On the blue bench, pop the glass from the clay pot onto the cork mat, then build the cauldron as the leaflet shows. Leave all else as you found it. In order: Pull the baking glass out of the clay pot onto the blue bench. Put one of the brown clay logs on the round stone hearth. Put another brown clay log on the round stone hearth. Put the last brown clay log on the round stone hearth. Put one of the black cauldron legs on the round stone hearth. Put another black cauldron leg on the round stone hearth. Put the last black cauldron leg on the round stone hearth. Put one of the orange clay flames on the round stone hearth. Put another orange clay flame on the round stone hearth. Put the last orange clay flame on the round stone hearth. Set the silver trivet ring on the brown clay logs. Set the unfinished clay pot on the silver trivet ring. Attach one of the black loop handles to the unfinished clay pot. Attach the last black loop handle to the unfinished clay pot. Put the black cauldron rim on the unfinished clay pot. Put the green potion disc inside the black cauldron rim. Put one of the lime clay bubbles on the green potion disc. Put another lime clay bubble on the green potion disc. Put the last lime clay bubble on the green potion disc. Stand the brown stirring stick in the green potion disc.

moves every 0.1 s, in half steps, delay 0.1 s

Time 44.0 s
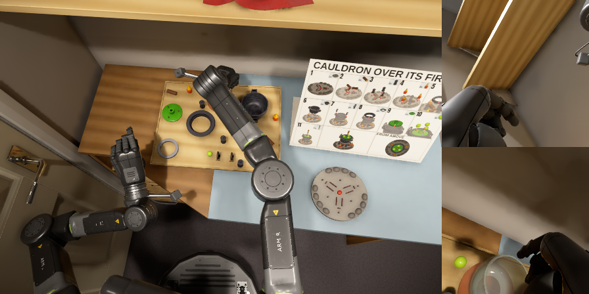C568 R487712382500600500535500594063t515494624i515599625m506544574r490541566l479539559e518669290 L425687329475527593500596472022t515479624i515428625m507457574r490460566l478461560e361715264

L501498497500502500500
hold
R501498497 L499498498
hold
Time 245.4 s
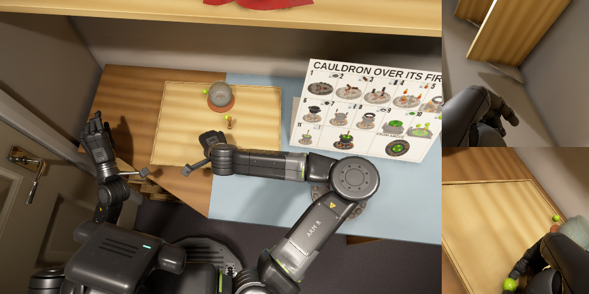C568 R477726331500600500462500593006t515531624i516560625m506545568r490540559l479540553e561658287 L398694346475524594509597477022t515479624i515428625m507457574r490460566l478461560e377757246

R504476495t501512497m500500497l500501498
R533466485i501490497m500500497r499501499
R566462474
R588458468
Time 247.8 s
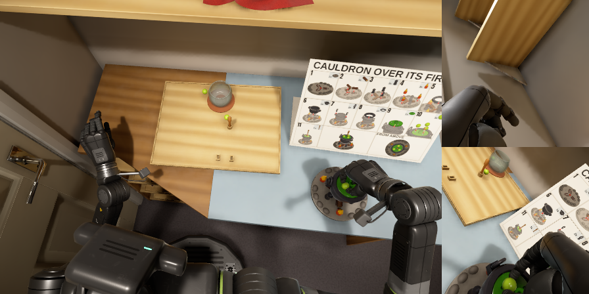C568 R573697295499600501462499593006t515532624i515561626m506545563r490543556l478542551e585695213 L399694346475524594509597477022t515479624i515428625m507457574r490460566l478461560e377756245

hold
hold
R498498501
R498498504
hold
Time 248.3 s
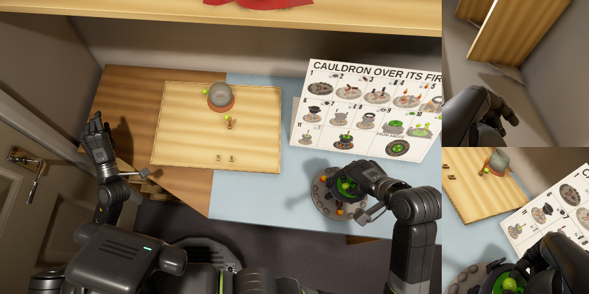C568 R573698296500600500462500593006t515532624i515561626m506545563r490543556l478542551e585695213 L399694346475524594509597477022t515479624i515428625m507457574r490460566l478461560e377756245

hold
hold
R497500499
R496504500
R496506500
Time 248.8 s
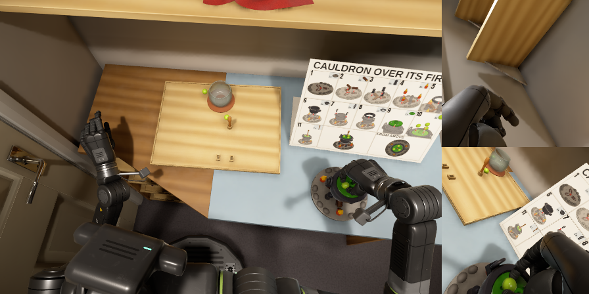C568 R573698296500600500462500593006t515532624i515561626m506545563r490543556l478542551e586695213 L399694346475524594509597477022t515479624i515428625m507457574r490460566l478461560e377756245

R497506499
R497504499
R498504501
R498504501
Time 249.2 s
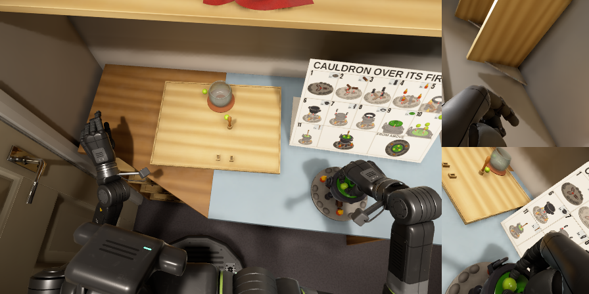C568 R573699296500600500462500593006t515532624i515561626m506545563r490543556l478542551e585696212 L399694346475524594509597477022t515479624i515428625m507457574r490460566l478461560e377756245

R498504501
Rt501506498i501494498
Rt500501500i500499500
Rt500499500i500501500
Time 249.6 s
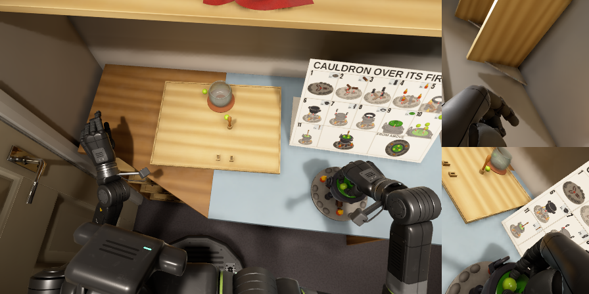C568 R573700296500600500462500593006t515531624i515561626m506545563r490543556l478542551e585696212 L399694346475524594509597477022t515479624i515428625m507457574r490460566l478461560e377756245

Rt500498500i500502500
Rt500498500i500502500
Rt500498500i499503500
Rt500495500i499506500m500500502r500498504l501498502
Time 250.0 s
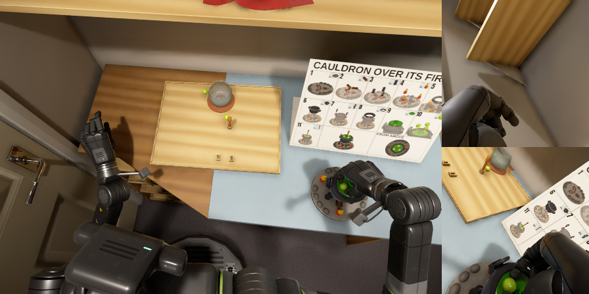C568 R573700296500600500462500593009t515529625i515563626m506545563r490543556l478542551e585696212 L399694346475524594509597477022t515479624i515428625m507457574r490460566l478461560e377756245

Rt500496500m500499507l500499503
Ri500503500m500500505r500498507l501498505
Rm500500503l500499504
Rm500500502r500500504
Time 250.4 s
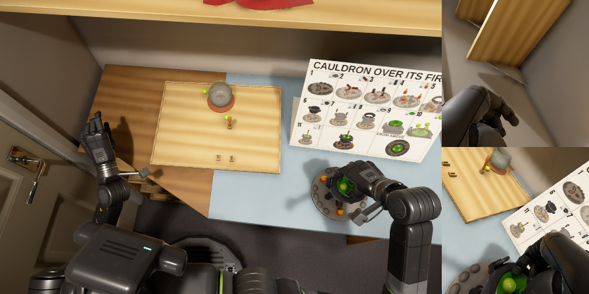C568 R573700296500600500462500593016t515525625i515569626m506544568r490541560l478540554e585696212 L399694346475524594509597477022t515479624i515428625m507457574r490460566l478461560e377756245

Rm500500502r500500502l500500502
Rm500500502r500500502
Rm500500502l500500502
Rm500500502r500500501
Rm500500502l501500501
Rm500500502
R497488499m500500502l501499501
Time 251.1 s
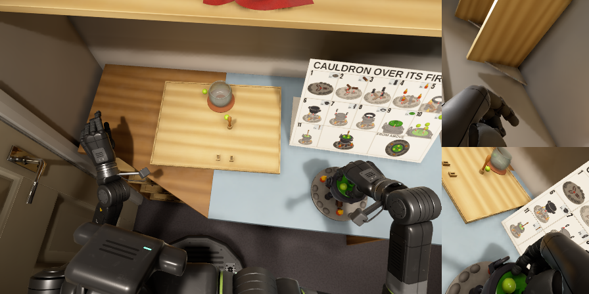C568 R573700296500600500462500593016t515525625i515569626m506543572r490541566l479540559e585696212 L399694346475524594509597477022t515479624i515428625m507457574r490460566l478461560e377756245

R497468499m500500502
R484460512500504500500
R457470534500508500500
R434486554500514500500
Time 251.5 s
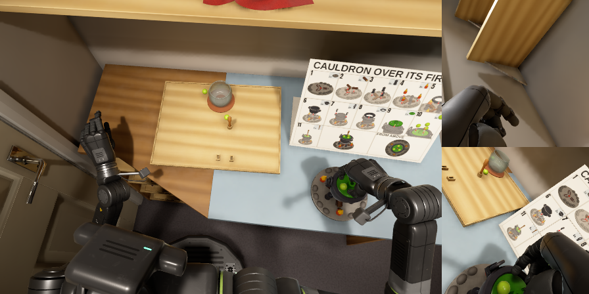C568 R572695297500600500463500593016t515525625i515569626m506543574r490540566l479539560e586693214 L399694346475524594509597478022t515479624i515428625m507457574r490460566l478461560e377756245

R421496567500520500500
R415500570500524500500
R414502571500526500500
R412502572500526500500
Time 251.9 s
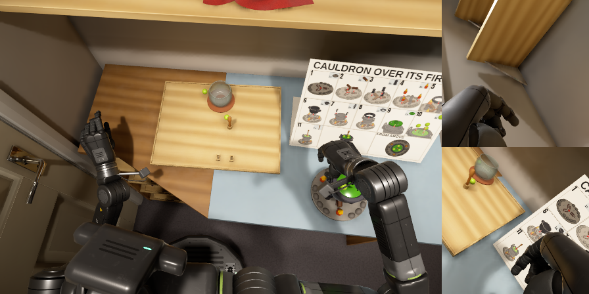C568 R557694310500600500476500597016t515525625i515569626m506543574r490540566l479539560e589683224 L399694346475524594509597477022t515479624i515428625m507457574r490460566l478461560e377756245

R414502571500528500500
R411500570503530501500e482426589
R414500571503532501500
R414498571502532499500
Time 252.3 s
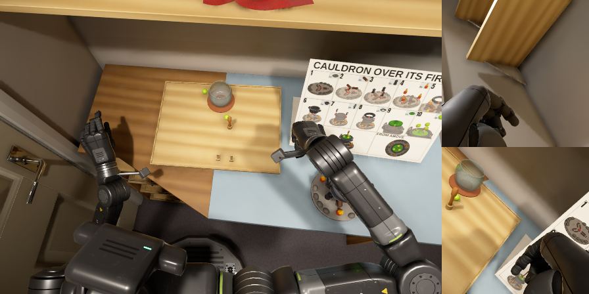C568 R536695327500600500499500600016t515525625i515569626m506543574r490540566l479539560e585664247 L399694346475524594509597477022t515479624i515428625m507457574r490460566l478461560e377756245

R414502568500532500500
R413500569501532502500
R413500569503532501500e421442603
R414500568502532499500e413448597
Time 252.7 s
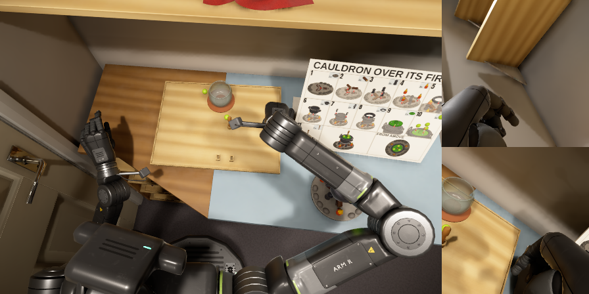C568 R518695342499600499522501597016t515525625i515569626m506543574r490540566l479539560e572650270 L399694346475524594509597477022t515479624i515428625m507457574r490460566l478461560e377756245

R414500568502530499500e403460593
R416508567500528500500e399474586
R419518563501528502500
R433542552503526501500
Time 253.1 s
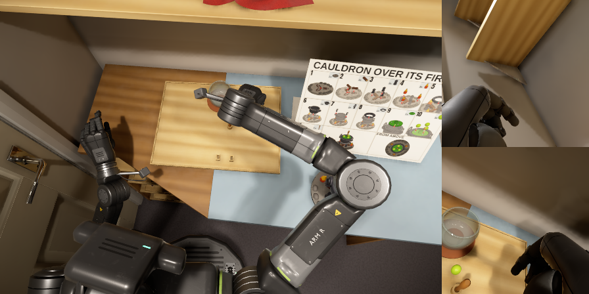C568 R500697357500600499543501590016t515525625i515569626m506543574r490540566l479539560e551644289 L399694346475524594509597477022t515479624i515428625m507457574r490460566l478461560e377756245

R454572536502524499500
R473586520502522499500
R488576507501516502500e474532527
R497556502501510502500e486520515
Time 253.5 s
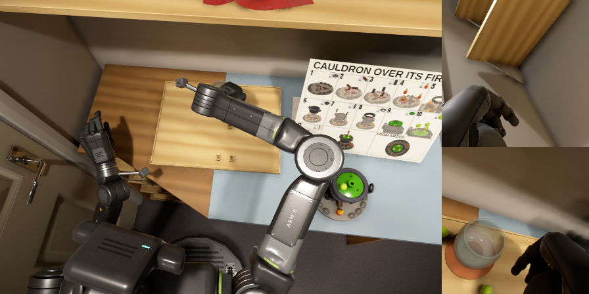C568 R491712365500600500558500581016t515525625i515569626m506543574r490540566l479539560e540651298 L398694346475524594509597477022t515479624i515428625m507457574r490460566l478461560e377756245

R499540498500506500500
R499522498502504499500
hold
hold
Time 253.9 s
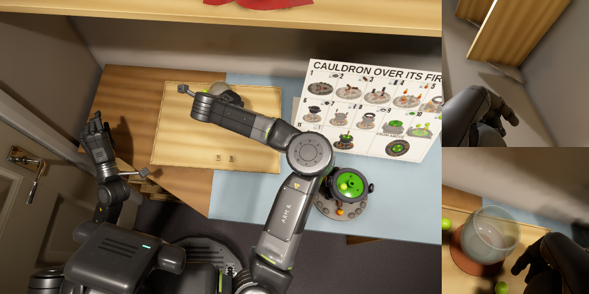C568 R491720365500600500562500579016t515525625i515569626m506543574r490540566l479539560e539653300 L398694346475524594509597477022t515479624i515428625m507457574r490460566l478461560e377756245

hold
hold
R501498497
R502496496
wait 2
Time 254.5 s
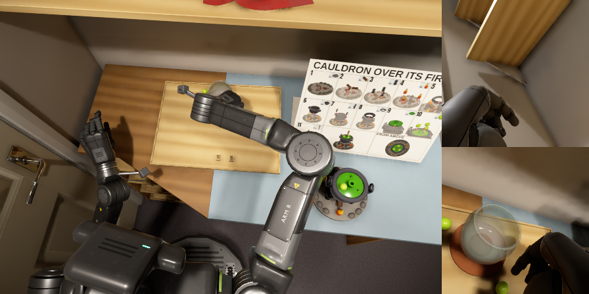C568 R491720365500600500562500579016t515525625i515569626m506543574r490540566l479539560e539653300 L398694346475524594509597477022t515479624i515428625m507457574r490460566l478461560e377756245

R501498497
hold
R501500497
R499514498
R500530500
R500530500
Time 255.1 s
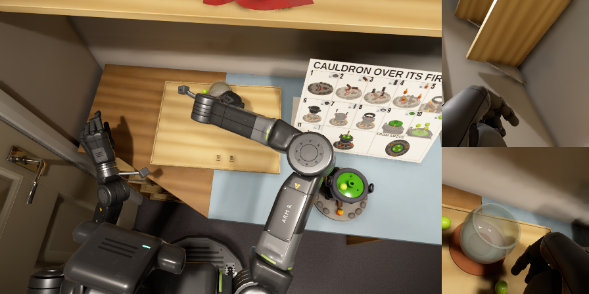C568 R492721365500600500562500579016t515525625i515569626m506543574r490540566l479539560e539653300 L398694346475524594509597477022t515479624i515428625m507457574r490460566l478461560e377756245

R499522498
hold
R501502497
hold
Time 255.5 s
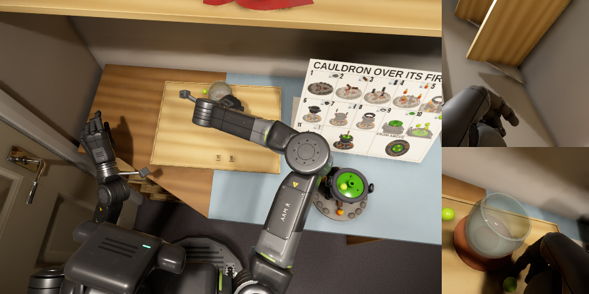C568 R491726365500600500562500579016t515525625i515569626m506543574r490540566l479539560e539656301 L398694346475524594509597477022t515479624i515428625m507457574r490460566l478461560e377756245

Rt500506500i500493500
hold
Rt500505500i500493500
Rt500505500i501493500
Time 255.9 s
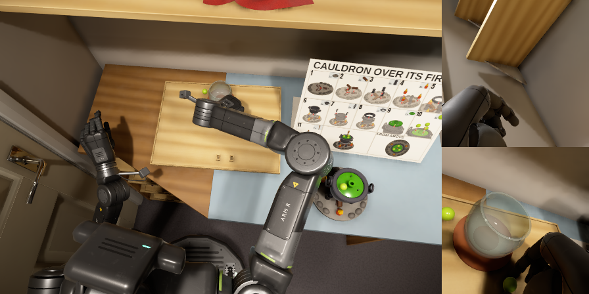C568 R492726365500600500562500579008t515530625i515563626m506543574r490540566l479539560e539656301 L398694346475524594509597477022t515479624i515428625m507457574r490460566l478461560e377756245

Rt500501499i500497499
Rt500505498i501493497m500500499l500500499
Rt501510497i502490496m500500497r500500497l500500497
Rt502513496i502489496l501500497
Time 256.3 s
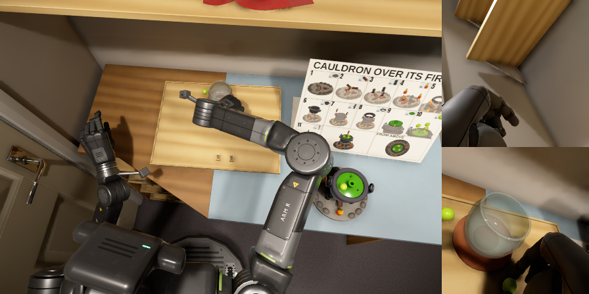C568 R492726365500600500562500579007t515530624i516560625m506544573r490540565l479539559e539656301 L398694346475524594509597477022t515479624i515428625m507457574r490460566l478461560e377756245

Rm500500497r500500497
R499498498m500500497r500500497l501501497
Rm500500497
Rt501511497m500500497r500500497l500500498
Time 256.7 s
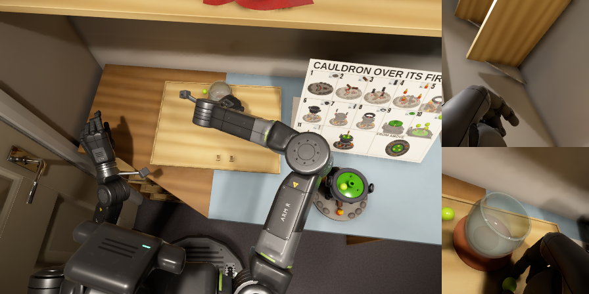C568 R492726365500600500562500579006t515531624i516561625m507544570r490540561l479539555e539656301 L398694346475524594509597477022t515479624i515428625m507457574r490460566l478461560e377756245

Rm500500497r500500497l500500498
R501492497
R501484497m500500497r500501498l500501498
R501460497
R501430497500498500500m500500497r499501498e503466489
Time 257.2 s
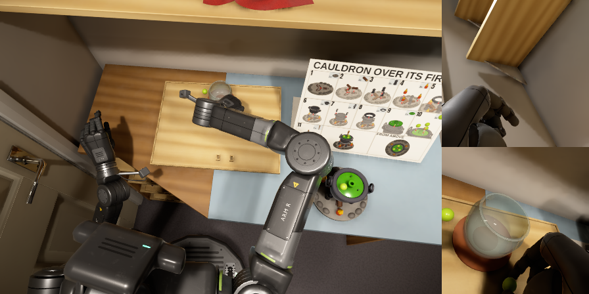C568 R492725365500600500562500579006t515531624i516561625m507544566r490540558l479540553e539656301 L398694346475524594509597477022t515479624i515428625m507457574r490460566l478461560e377756245

R503404494e504450479
R508394491500498500500m500501498r500501499l500501499
R517396486
R528398477500498500500
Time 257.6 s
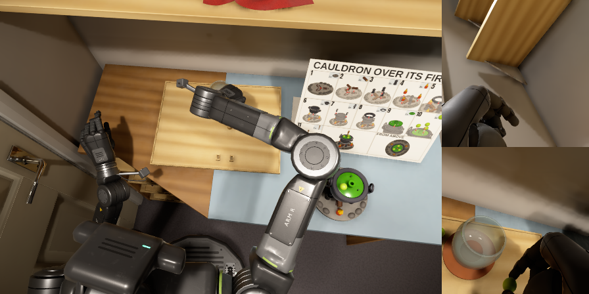C568 R493708364500600500561500579006t515531624i516561625m507544563r490541557l479541552e541647297 L398694346475524594509597477022t515479624i515428625m507457574r490460566l478461560e377757245

R547422461500496500500r499501499e546466455
R568454447
R581480437499498498500
R587492434497498499500
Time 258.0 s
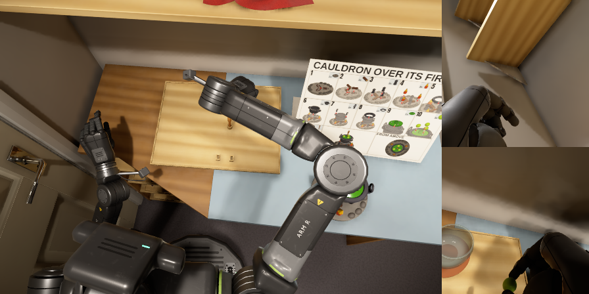C568 R502691356500600501559500581007t515531624i516561625m507545562r490542556l478541551e551641287 L398694346475524594509597478022t515479624i515428625m507457574r490460566l478461560e377756245

R585494435498496501500
R584494433500496500500e578524423
R586494432499496498500e574528416
R586492432
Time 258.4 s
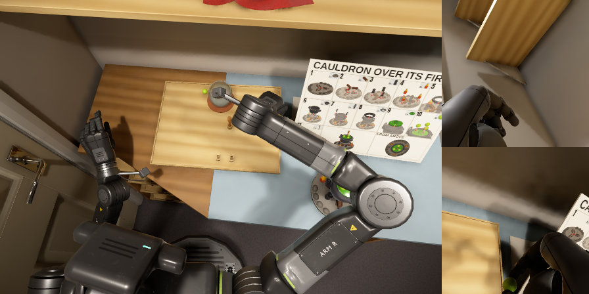C568 R523690341500600500557500582007t515531624i516561625m507545562r489542556l478541551e572647267 L399694346475524594509597477022t515479624i515428625m507457574r490460566l478461560e377756245

R584494433499498498500
R582494434500496500500
R584494433
R584492433499498498500
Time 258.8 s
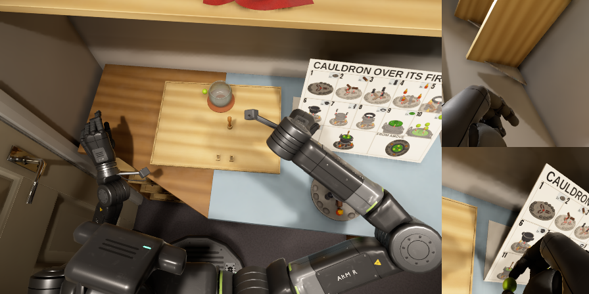C568 R541690326499600501555500584007t515531624i516561625m507545562r489542556l478541551e584659249 L399694346475524594509597477022t515479624i515428625m507457574r490460566l478461560e377756245

R584494433499498498500
R582494434497496499500
R582494434
R585494435500498500500
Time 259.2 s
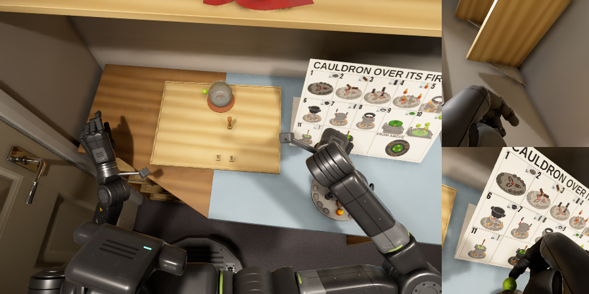C568 R559688312500600500553500585007t515531624i516561625m507545562r489542556l478541551e589676232 L399694346475524594509597477022t515479624i515428625m507457574r490460566l478461560e377756245

R585496435500498500500
R583500436499498498500e493558435
R571514443499498498500e489548433
R554534457499498498500
